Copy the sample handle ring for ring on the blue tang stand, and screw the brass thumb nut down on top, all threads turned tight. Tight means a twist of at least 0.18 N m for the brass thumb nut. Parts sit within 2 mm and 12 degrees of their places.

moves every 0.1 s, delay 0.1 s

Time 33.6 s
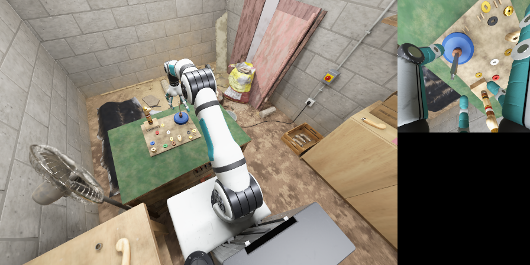C553 R462673439501600499408500460093t500440647i613464629m530541647r470542647l390464632e498574351

R495512479500496500500t500509499m493490490r507490491
R495512480500497501500t500510500m494491488r506491488
R496512480500497501500t500511498m494492491r506492490
R496513480500497500500t500511494m498497495r506492494
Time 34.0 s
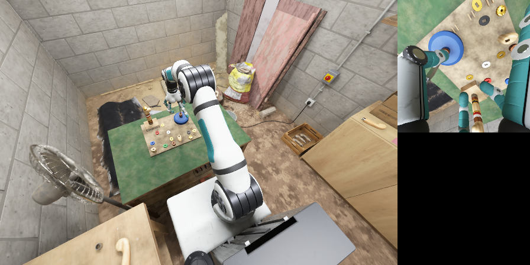C553 R459678430501600499410500456065t500450646i613464629m521529638r479530639l390464632e497569347

R495513481500496500500t500511490m497497498r503496497
R495513481500496500500t500511488m498497499r502497499
R496513481500497500500t500510492m498497500
R496514481500496500500t500506499m500499500
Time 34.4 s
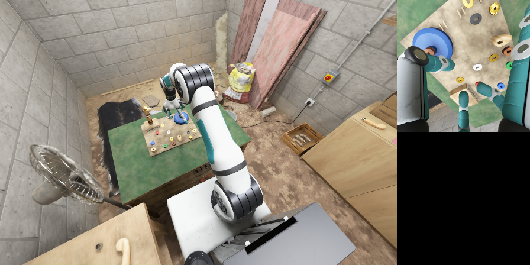C553 R457685421501600499413500451046t500465637i613464629m517524633r483523633l390464632e495567345

R496514482500496501500t500500502i498500502m498497498r503496498l498500498
R496515482500496501500t500497500i499500500m499499500r500499500l497499497
R496515482500497500500t500501497
R496515483501497500500t500504498i501500499r499501501
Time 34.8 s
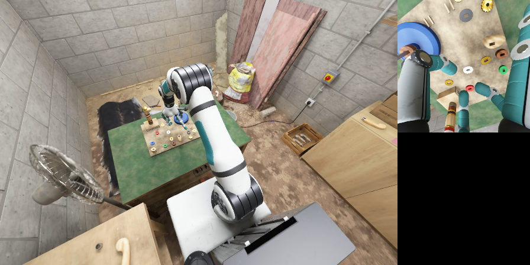C553 R454691414500600499416500446039t500469635i612464630m516521632r485521632l391465633e493566343

R496516483501496501500
R496516483500496501500l496499496
R497517484500497500500
R497517485500497500500
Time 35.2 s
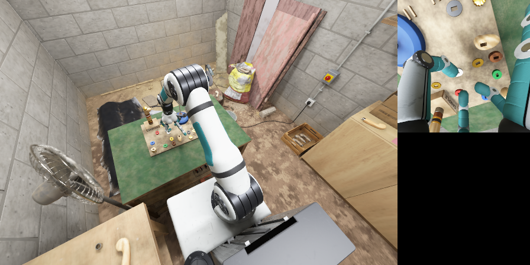C553 R452699406500600500419500441038t500473633i613464629m516522632r484521633l390464632e490566342

R497517485500497500500
R497517487500497500500
R498517489
R499514492500499501500
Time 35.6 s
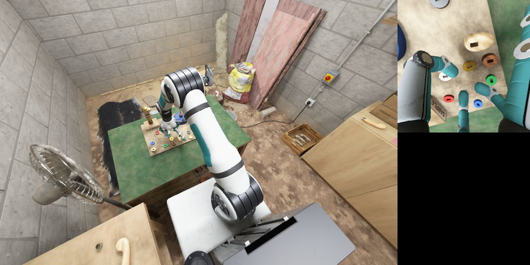C553 R450707400500600500422500438038t500473633i613464629m516522632r484521633l390465632e487569342

R500512494500499501500
R501509496
R501506498
R501503499
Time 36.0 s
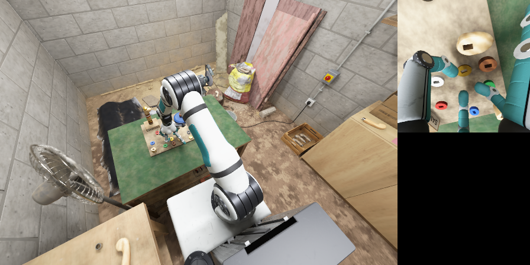C553 R449713398500600500423500437038t500473633i613464629m516522632r484521633l390465632e486572343

hold
hold
hold
R501504500
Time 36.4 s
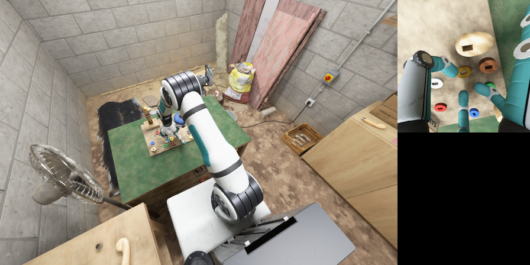C553 R449714397500600500423500437038t500473633i613464629m516522632r484521633l390465632e485572343

R501510500
R501512499
R501511500
R501509499
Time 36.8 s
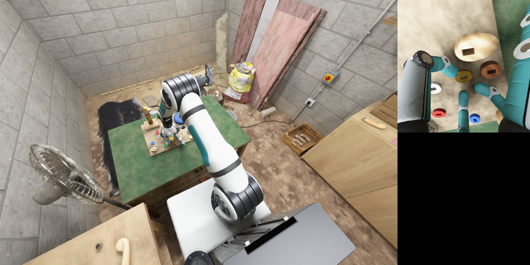C553 R449718397500600500423500437038t500473633i613464629m516522632r484521633l390465632e484575344

R502506499t500502500m499499500r501499500l497499497
R501502500t500505500m497496500r503496500
R501501500t500509500m495493500r505493500
hold
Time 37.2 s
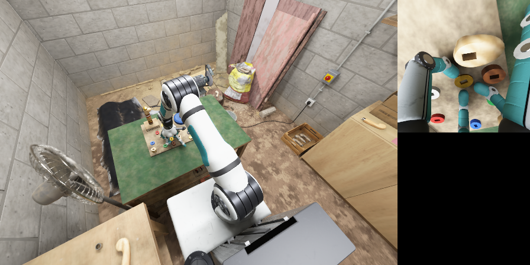C553 R449721398500600500423500437032t500476633i613464629m514520633r486520633l390465632e484577346

Rt500502499i499500501m499498499r501498499l498499498
Rt500502498i495501504m498498498r502498498l500499500
Ri494502505l502500501
Rt500503499i494502505m498497499r502498499l503501503
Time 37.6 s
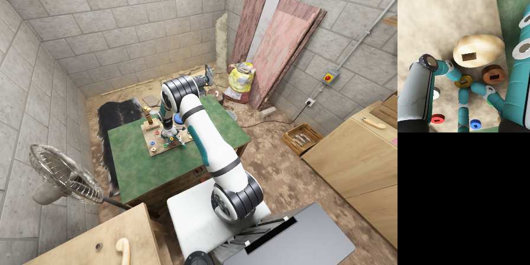C553 R449721398500600500423500437023t500481632i610464631m512516632r489515632l391464632e484577346

Ri494502505l504502504
R501498499i494502505l506502505
R502490500i494502504l504502503
R502479501t500503498i495502503r501498498l502501502
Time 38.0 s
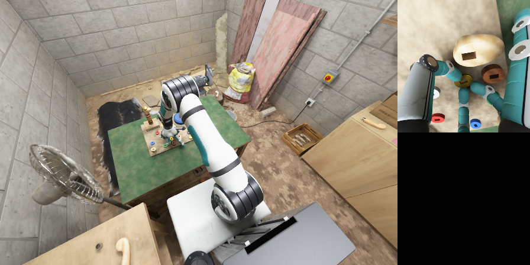C553 R449720397500600500423500437022t500481632i603466637m511516632r489515632l395466636e484577345

R503464507500502500500t500504498i496501503m498496498r502497498l500500499
R505454513500503500500i494502504l499499499
R508452520500504500500t500505497i493502504m497496497r502496498l500499500
R509455525500505500500i496501502m497495497l500500499
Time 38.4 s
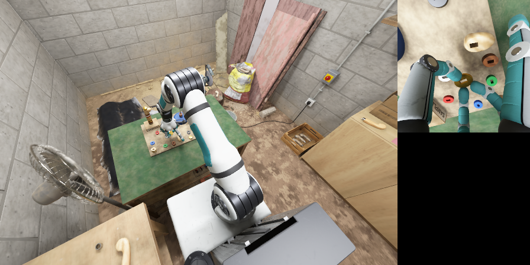C553 R451704402500600501421500439021t500481633i597468641m511516633r489515632l400467640e488569342

R510457529499505500500i496501502l499500500
R511459532499505500500i496501502r503496497
R511461535500506500500l505502503
R512464537500506499500
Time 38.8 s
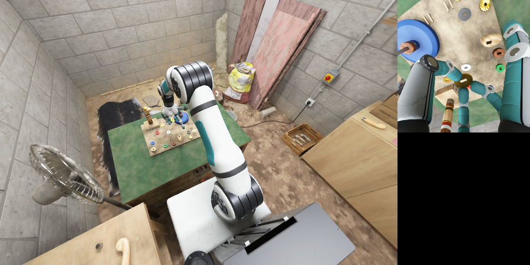C553 R455686415499600500416499446021t500481633i592470644m511516633r489515632l400467639e493564342

R513466538500505499500
R513468539500505500500i498501501r502496497l504501502
R513472540500505500500
R513477539501504500500l503501502
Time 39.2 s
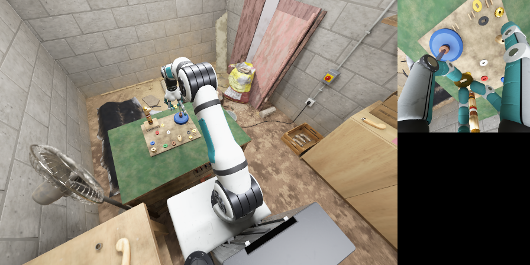C553 R460671432500600500412500453021t500481633i590471645m511515633r489515632l406469643e497567346

R511487531l503501502
R507497520500501500500
R504501510l501500500
hold
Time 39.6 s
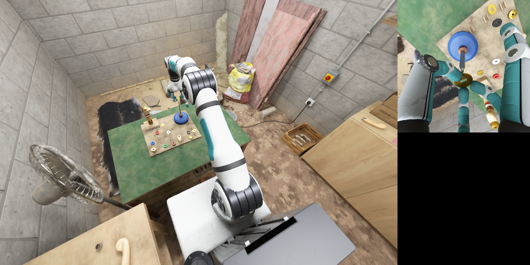C553 R463667444500600499410500456021t500481633i589471645m511515633r489515632l409470645e499576352

R501498499
Rl501501500
R501500499
R500505499501502500500
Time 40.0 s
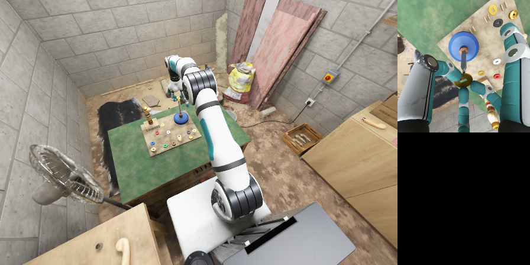C553 R464667445500600500410500456021t500481633i589471645m511515633r489515632l410471645e499577353

R500510498501503500500
R500511498500502500500
R501510499
R501509499
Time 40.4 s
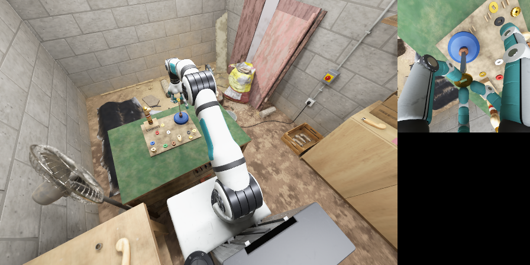C553 R463672444500600500409501458021t500481633i589471645m511515633r489515632l410471645e498577353

R501508499
R501509498
R501512499
R501511500
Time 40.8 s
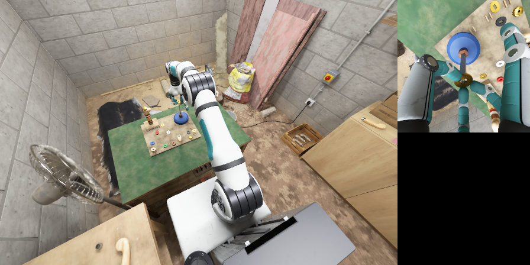C553 R463676444501600500409501458021t500481633i589471645m511515633r489514632l410471645e498579354

R501511499
R501521499
R501530499t500504498m498496498r502496498l501500500
R501526499t500501499m499499499r501499500l501500500
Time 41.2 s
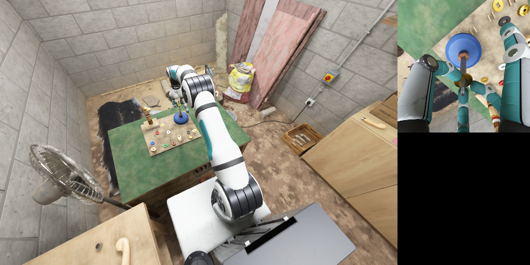C553 R463683444501600500409501458021t500481633i589471645m511515633r489514632l410471645e497582355

R501524499t500500499m500501500r500501500l499500500
R501520499t500499499m501501500l499500500
R501514499m501502500r499502500
R501506499t500498500r499502500
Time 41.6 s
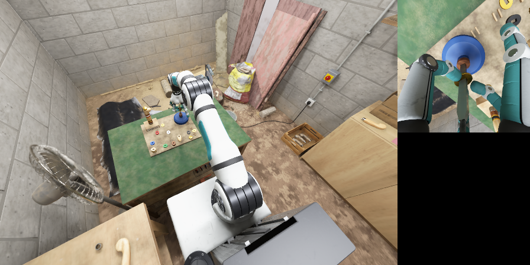C553 R463693444501600500409500458022t500480632i589471645m512516633r489515632l410471645e497588357

R501501499t500495500i510497495m503504500r497505500l491497495
Rt500493501i513496492m504506500r495507501l487495492
Ri513496492l487495492
Ri513496491l488496491
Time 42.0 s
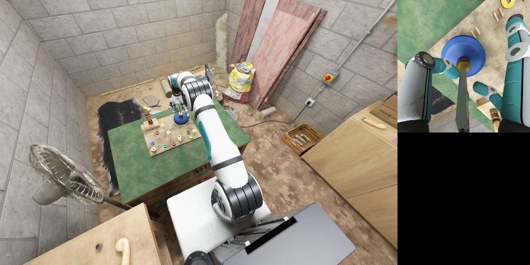C553 R463694444500600500409501458034t500475632i598468641m515520633r485520632l401468640e497588357

R501498499t500498500i511496492l490497492
R501488499i509497492l492497493
R501475499
R501461499l497499498
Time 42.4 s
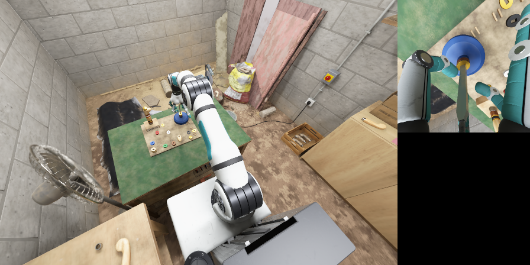C553 R463691444500600500409501458039t500472632i610464632m516522633r483523633l390464631e497587357

R502452499500501500500i504499496l498500499
R509455497500506500500i504499496
R518466494500511500500
R525481492500515501500
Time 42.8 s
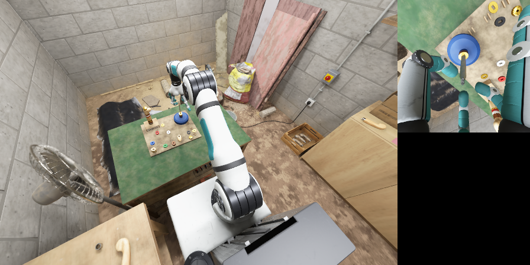C553 R466673443500600501407501464040t500472632i609465633m516522633r483523633l387464629e499577353

R528492491501517501500
R527500491501518500500
R525504492501518500500
R524507492501519501500
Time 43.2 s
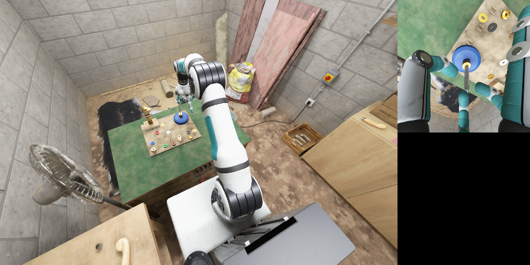C553 R477670440500600502401500490040t500472632i609465633m516522633r483523633l387464629e504567349

R522509492501518501500
R521511493500518500500
R519512494501518500500
R517514494501518500500
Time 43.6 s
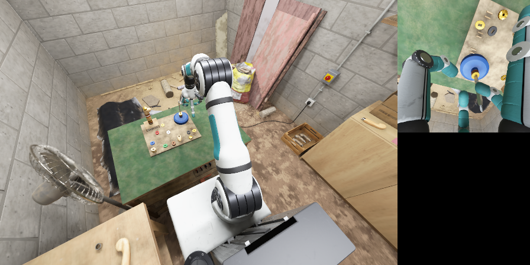C553 R486675437500600503402499518040t500472632i609465633m516522633r483523633l387464629e509564348

R517515494501518500500
R516517494501518500500
R514517495501518500500
R513518495501518500500
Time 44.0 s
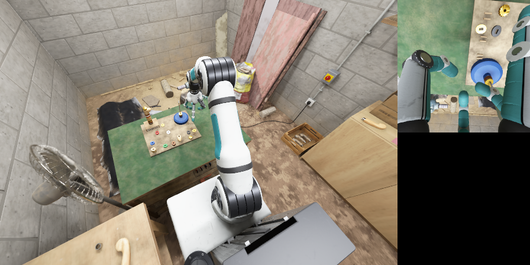C553 R493682435501600505410499544040t500472632i609465633m516522633r483523633l387464629e511564348

R512519496501518500500
R510521496501518500500
R509522496502518499500
R509524496501518499500
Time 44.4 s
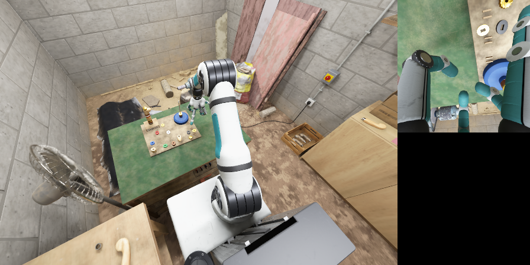C553 R497691433502600506426498567040t500472632i609465633m516522633r483523633l387464629e512566350

R507524497501518500500
R506526498501518500500
R505528498501517499500
R503527498501512499500
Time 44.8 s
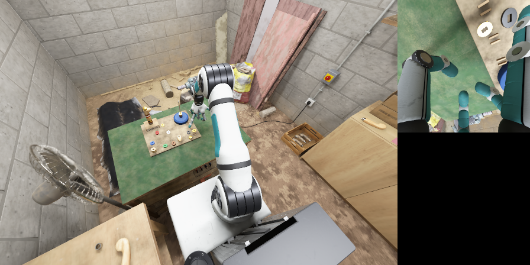C553 R500703432505600506448498585040t500472632i609465633m516522633r483523633l387464629e512571354

R502523498501507500500
R501513499501504500500
hold
hold
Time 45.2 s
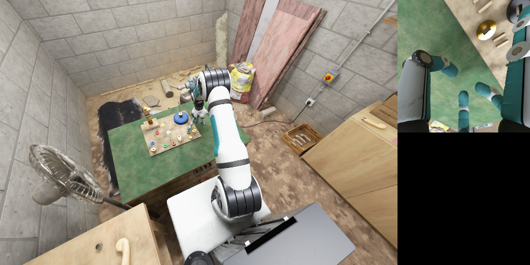C553 R501711432506600506457497590040t500472632i609465633m516522633r483523633l387464629e511577357

hold
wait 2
R501504499
R501510499
R501512499
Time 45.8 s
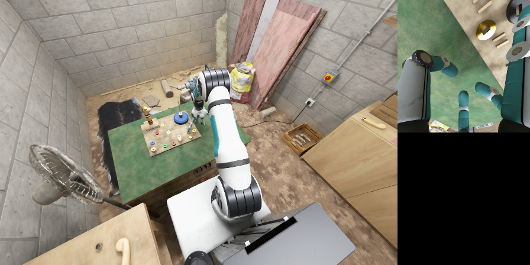C553 R501712432506600506457497590040t500472632i609465633m516522633r483523633l387464629e511578357

R500511500
R500509499
R501507499
R500504499i504498496
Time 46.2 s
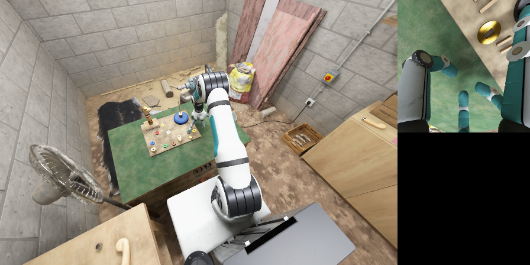C553 R501717432506600506457497590040t500472632i610465632m516522633r483523633l387464629e511581359

R499502499i504498496
R494502501
R490501502
R488500503i502500497
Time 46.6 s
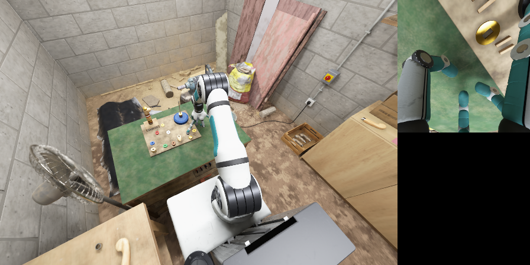C553 R499718433505600506457497590040t500472632i614462628m516522633r483523633l387464629e510583359

R489499504
R493499502
R497499501i501501499
R500496500i501501499
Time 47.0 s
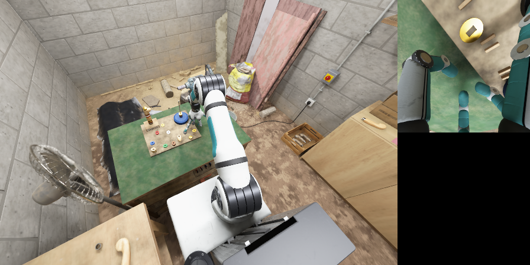C553 R495718434506600506456497590040t500472632i614462627m516522633r483523633l387464629e508584359

R500491498i500501499
R495485494500502500500i500500499
R488481488499504501500i503499497
R477483477498507502500
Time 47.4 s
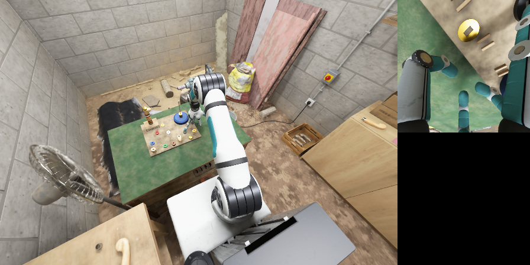C553 R494715433506600506458497591040t500472632i611464631m516522633r483523633l387464629e508581358

R468487468498510503500i504498496
R465495464497511504500i502499498
R467502466497510504500
R476509475498508503500i499500500
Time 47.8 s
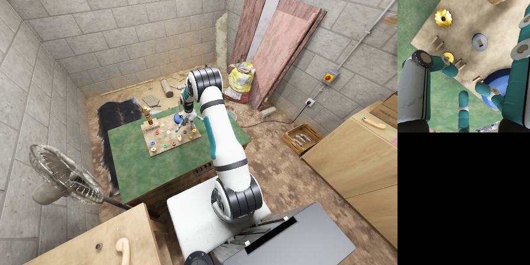C553 R481710421502600502470499595040t500472632i613463629m516522633r483523633l387464629e502574353

R486512485
R495508493499501501500
R500502498
Ri501500500
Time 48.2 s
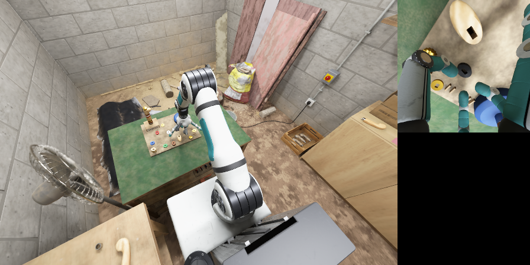C553 R473714414500600500477500597040t500472632i612463629m516522633r483523633l387464629e498574351

Ri500500501
R501500499i500500501
R500504498
R498509496
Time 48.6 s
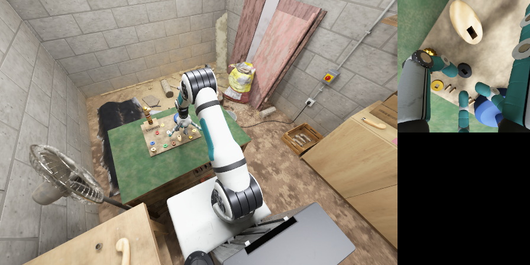C553 R473714414500600500478500597040t500472632i613463629m516522633r483523633l387464629e498574351

R499512497i501500499
R500512498
R501509499
R501506500t500502500m499498500r501498500
